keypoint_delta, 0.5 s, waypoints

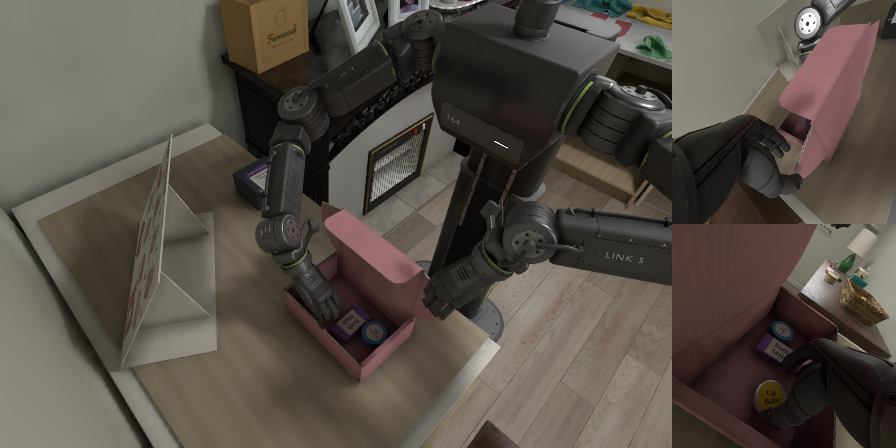R -14 768 487, 6 98 18, 67 10 -73, 62, tips 13 4 105, 18 74 106, 3 83 106, -11 74 102, -23 72 92. L 203 599 389, 13 97 18, 94 -18 28, 31, tips 13 -17 104, 17 -61 106, 3 -61 106, -11 -62 102, -23 -63 92. Base. Camera 824, 1 73 68, 100 -2 0

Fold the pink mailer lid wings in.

R461443539542508464496493514t500517500i500484500m500478500r500487500l500491499 L500500501504499501495500498t500500500i500500500m500500500r500500500l500500500 B500500500
